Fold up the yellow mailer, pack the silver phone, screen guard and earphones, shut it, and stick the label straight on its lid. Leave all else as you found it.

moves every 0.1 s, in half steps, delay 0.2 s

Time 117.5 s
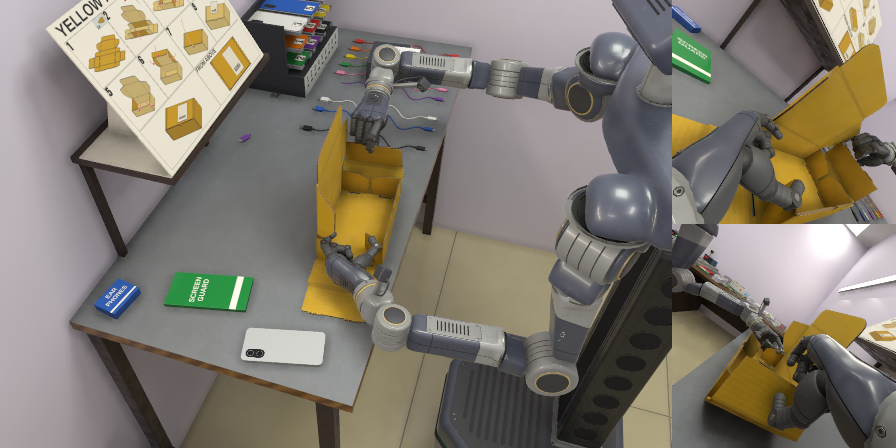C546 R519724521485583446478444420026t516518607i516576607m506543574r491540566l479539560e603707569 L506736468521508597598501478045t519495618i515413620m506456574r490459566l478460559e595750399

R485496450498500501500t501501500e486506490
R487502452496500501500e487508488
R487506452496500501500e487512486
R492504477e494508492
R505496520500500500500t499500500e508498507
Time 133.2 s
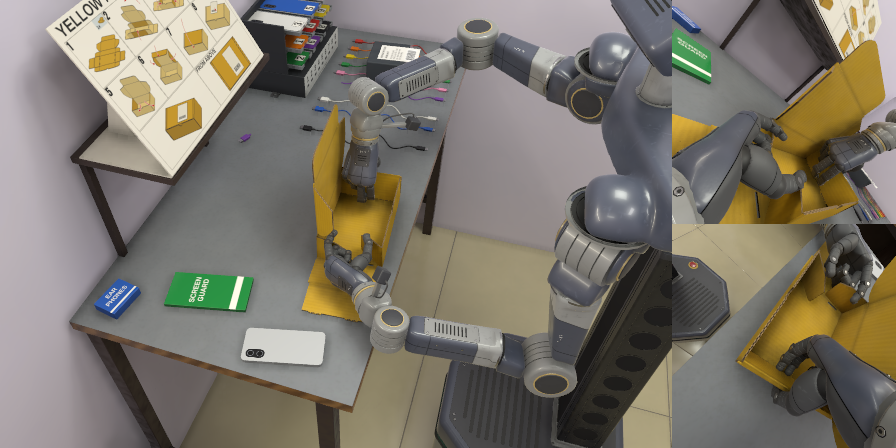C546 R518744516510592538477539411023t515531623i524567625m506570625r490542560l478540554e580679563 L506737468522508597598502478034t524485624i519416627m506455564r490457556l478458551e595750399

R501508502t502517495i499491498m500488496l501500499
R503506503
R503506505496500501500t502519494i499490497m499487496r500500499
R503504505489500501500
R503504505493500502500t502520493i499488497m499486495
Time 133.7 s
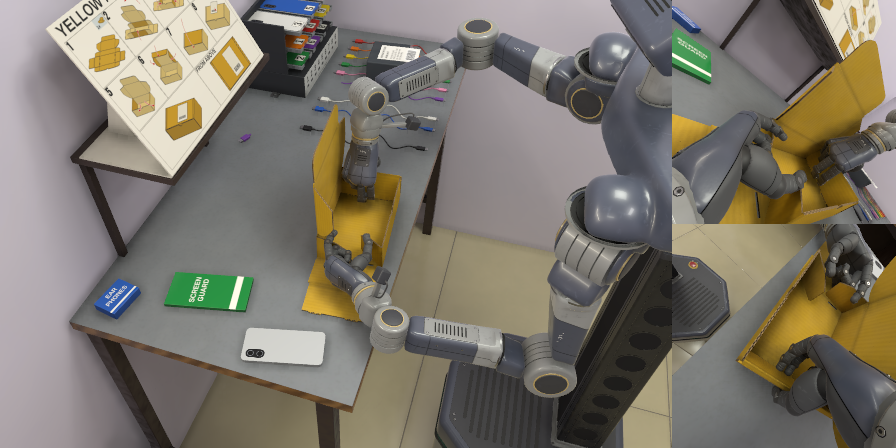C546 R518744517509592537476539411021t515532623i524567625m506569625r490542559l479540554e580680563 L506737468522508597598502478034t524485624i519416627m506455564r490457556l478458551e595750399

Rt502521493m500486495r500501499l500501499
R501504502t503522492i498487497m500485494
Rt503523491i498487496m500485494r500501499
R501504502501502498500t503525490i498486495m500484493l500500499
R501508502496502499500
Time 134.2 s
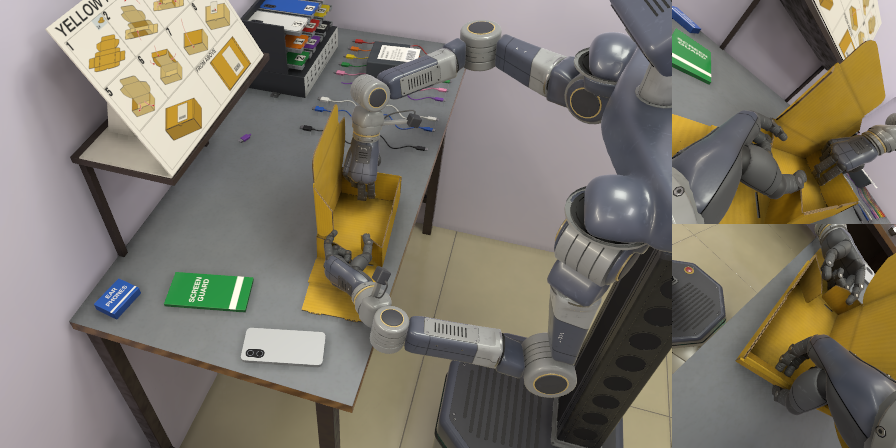C546 R518744517508594533476534409018t515533623i524566625m506568625r490542558l478541553e582682565 L506737468522508597598502478034t524485624i519416627m506455564r490457556l478458551e595750399

R501510502493500502500t503526489i498485495m500483493r500500499
R503512503491500502500t503528488
R503514503491500502500
R501516502491500502500t504530487i498486496m499484493r500501499l500500499
R503518503491500502500
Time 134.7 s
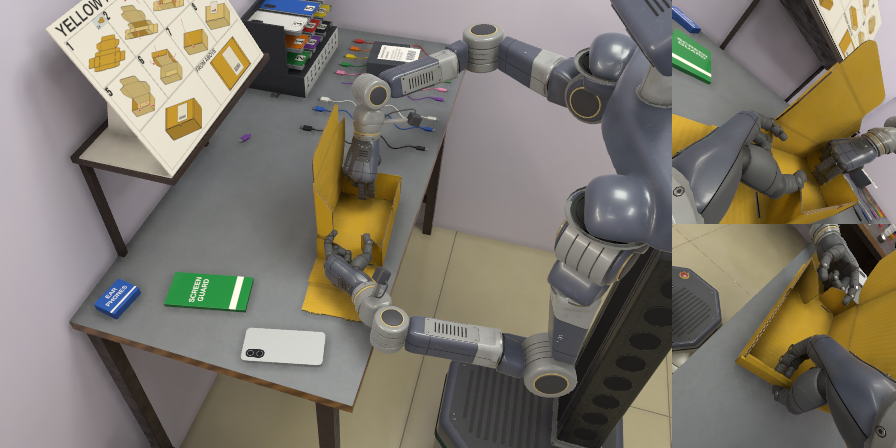C546 R518745517507596527475527407015t515534623i524563624m506565624r490542557l478541552e584684566 L506737468522508597598502478034t524485624i519416627m506455564r490457556l478458551e595750399

R503518503494500500500
Rt504532485i498489496m499487494r500499500
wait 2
R501520504t504527488i499492497m500491496l501501500
R501524504t503524491i499494498m500492497
R501526502t502522492m500494498
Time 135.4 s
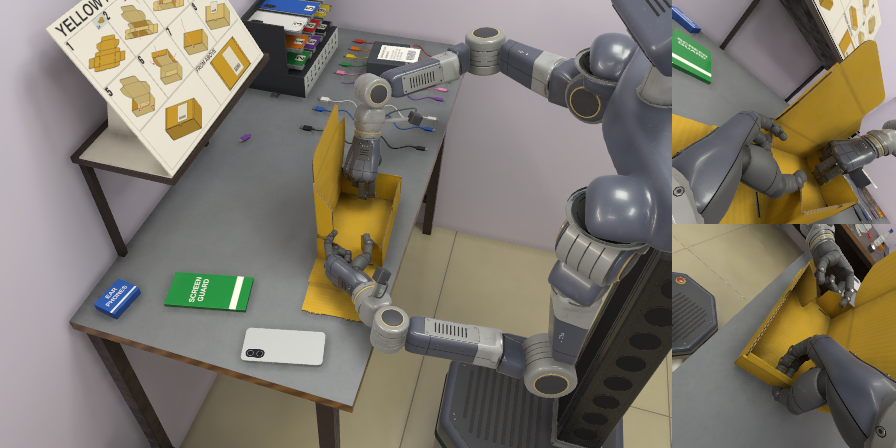C546 R518745516505597522475523406014t515533623i523561624m505562623r490544556l478541551e586686567 L506737468522508597598502478034t524485624i519416626m506455564r490457556l478458551e595750399

R503528503t502520493i499496499m500495499
R501530504t502519494m500497500
R501528504t502519494i499498500
R503526505t502518494m500498500
hold
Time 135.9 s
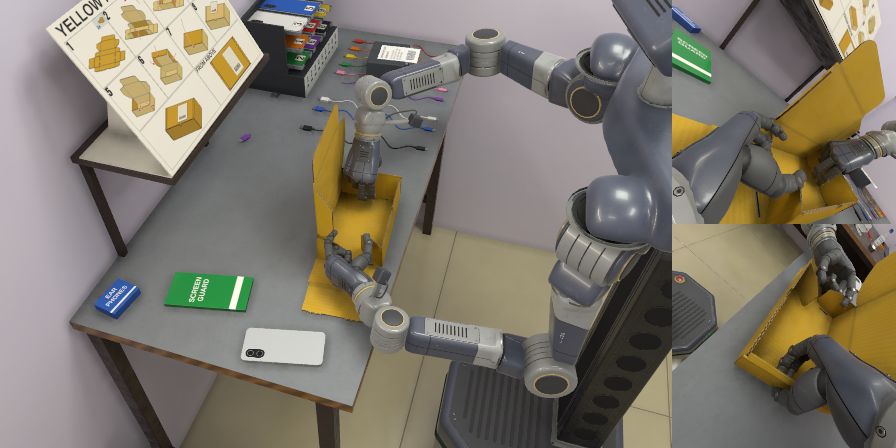C546 R518747516505597522475523406014t515531624i523560623m506561622r490544555l478542551e586687567 L506737468522508597598502478034t524484624i519416626m506455564r490457556l478458551e595750399

Rt502518495
R503520505t502517495m500499500
Rt502521493i500496499m500498499
Rt504532487i499491497m500492497
R503516505t504535484i499489496m500491496
Rt504536484i499488496m500490497
hold
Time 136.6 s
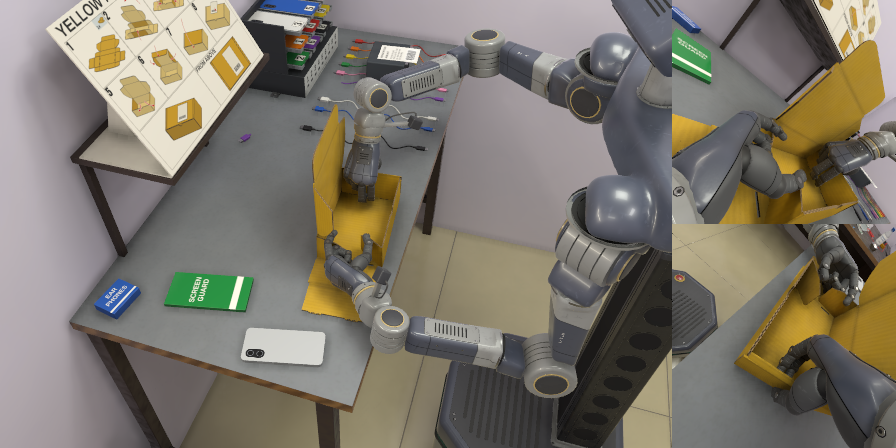C546 R518748516505597523475523406014t515531624i523560623m506559622r490544555l478542551e586688567 L506737468522508597598502478034t524484624i519416626m506455564r490457556l478458551e595750399

R503514505
Ri498490496m499492496
R503512505
hold
R503512505
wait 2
R503510505499502498500
R503508505503502497500
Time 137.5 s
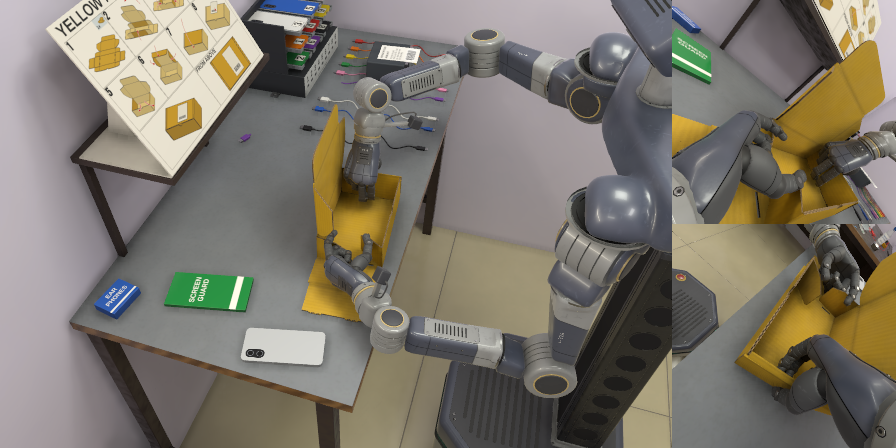C546 R518748516505597523475524406011t515532624i523558623m506558622r490544555l478542551e586687567 L506737468522508597598502478034t524484624i519416626m506456564r490457556l478458551e595750399

R501506502505502497500e491490495
R501504502506502495500
R502504501506502495500
R502502501507502498500i498488495m499489495
hold
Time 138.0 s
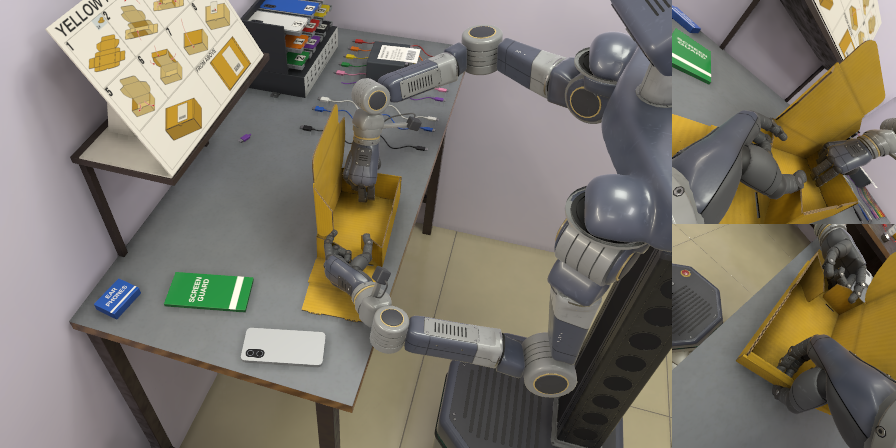C546 R518748517507595529476530408010t515534624i523559624m506559622r490544556l478542551e584685566 L506737468522508597598502478034t524485624i519416627m506456564r490457556l478458551e595750399

hold
hold
R501498498
Rt505531485
R502496501498500499500
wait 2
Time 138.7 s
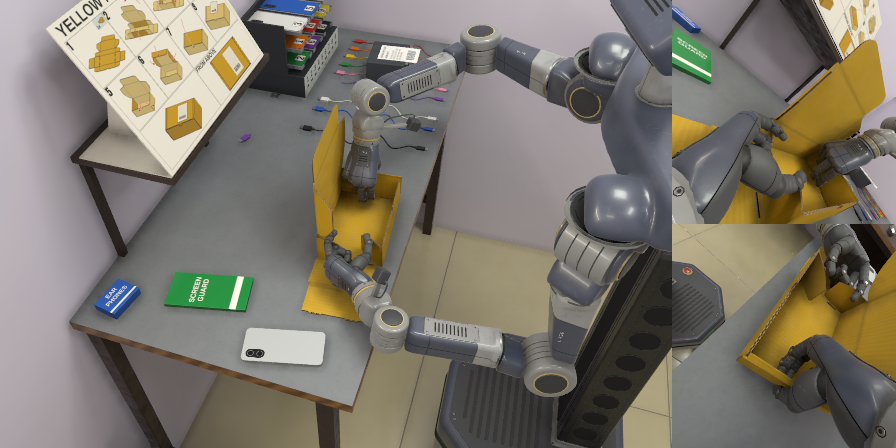C546 R519748517508595531476532408009t515535623i522559624m506559622r490544556l478542551e583684565 L506737468522508597598502478034t524485624i519416627m506456564r490457556l478458551e595750399

R500498500
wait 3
Rt502516494i500494498m500494498
Rt499500500i500499500m500499500r500500501
Rt500499500i500501500m500501500r500500501
Rt500498500i499503500m500503500r500501500
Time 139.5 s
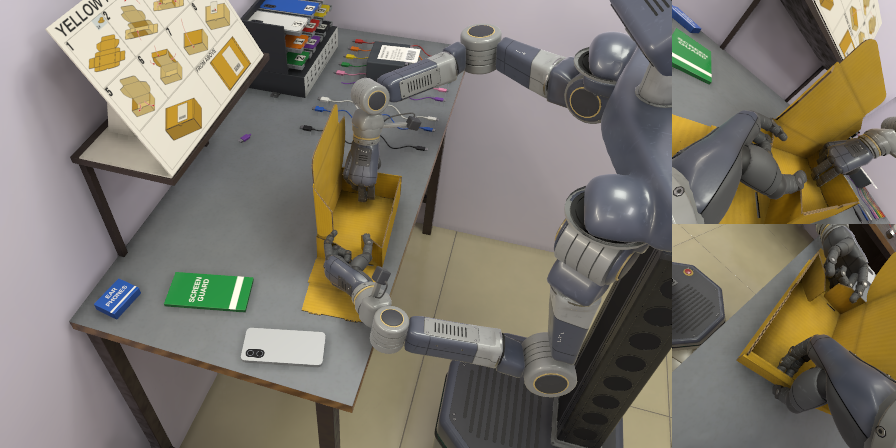C546 R519747517508595530476531408010t515534624i522560624m506559623r490544556l478542551e583684565 L506737468522508597598502478034t524485624i519416627m506456564r490457556l478458551e595750399

Rt500498500m500503500r500500499
hold
Rm500500499
hold
Ri500499499
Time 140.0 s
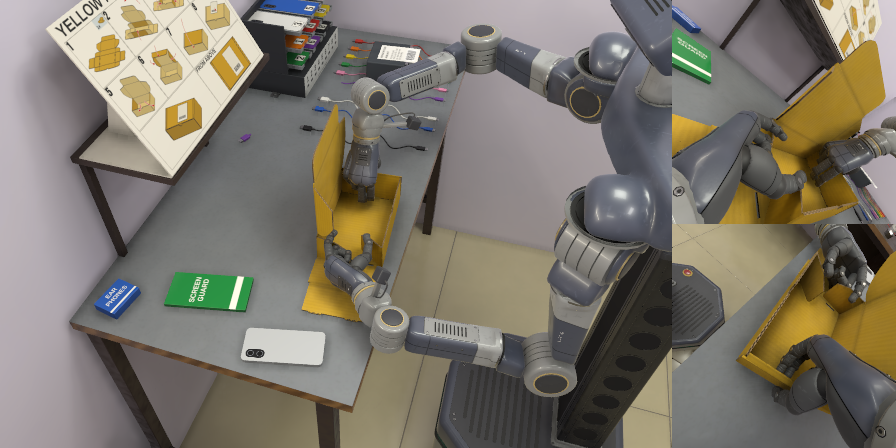C546 R519747517508595530476531408018t515531624i522564624m506564623r490544556l478542551e583684565 L506737468522508597598502478034t524485624i519416627m506456564r490457556l478458551e595750399

hold
Rm500498500
R501500498
hold
Ri501498500
R500496500498500501500m499498499
R500492500493500502500
R500490500491500502500
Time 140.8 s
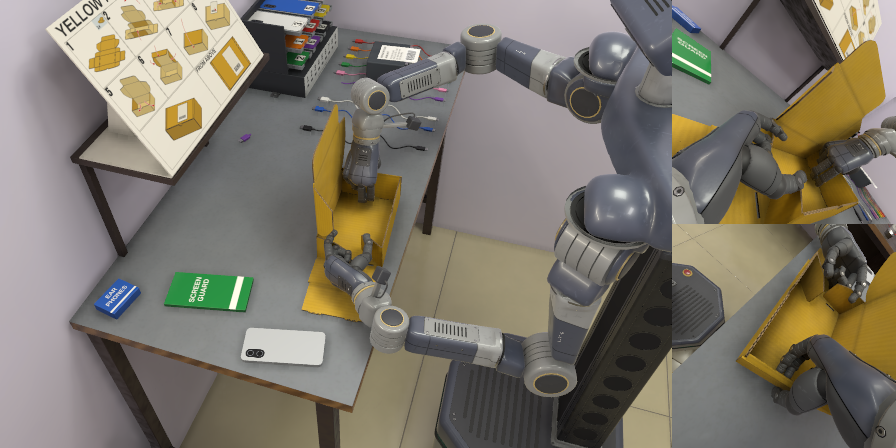C546 R519747517508595530476531408018t515530624i522564624m506564623r490544556l478542551e583684565 L506737468522508597598502478034t524485624i519416627m506456564r490457556l478458551e595750399

R502490501491500502500
R502488501493500502500i499499500
R500488500493500502500m501499500
R500490500491500504500t500500499
R500490500491500504500
